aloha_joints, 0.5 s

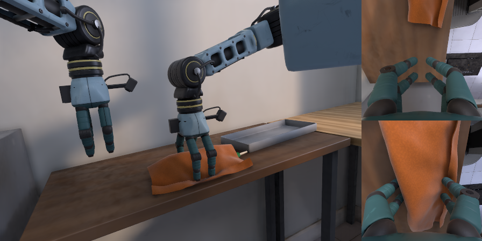R joints 85 1 -108 89 -95 71 100, 379 71 15, 0 0 -100, -98 20 0, 75, tips 18 -45 131, 19 47 131, -19 48 131, -19 -44 131. L joints 108 68 -117 119 -89 78 -139, 412 273 110, 0 0 -100, -99 16 0, 15, tips 18 15 132, 19 -16 131, -19 -16 131, -19 16 131. Torso joints 640. Base. Camera -17 326 216, 85 -49 -18, -51 -85 -11
[1.883, 1.182, -2.038, 2.080, -1.557, 1.359, -2.431, 0.13, 0.018, 0.015, 0.132, 0.019, -0.016, 0.131, -0.019, -0.016, 0.131, -0.019, 0.016, 0.131, 1.481, 0.025, -1.892, 1.546, -1.657, 1.247, 1.752, 0.67, 0.018, -0.045, 0.131, 0.019, 0.047, 0.131, -0.019, 0.048, 0.131, -0.019, -0.044, 0.131, 0.640, 0.000, 0.000, 0.000]

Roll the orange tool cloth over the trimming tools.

[1.883, 1.182, -2.038, 2.080, -1.558, 1.358, -2.431, 0.14, 0.018, 0.016, 0.131, 0.019, -0.016, 0.131, -0.019, -0.016, 0.131, -0.019, 0.016, 0.131, 1.555, 0.068, -1.832, 1.627, -1.601, 1.312, 1.785, 0.67, 0.018, -0.045, 0.131, 0.019, 0.046, 0.131, -0.019, 0.045, 0.131, -0.019, -0.045, 0.131, 0.640, 0.000, 0.000, -0.001]
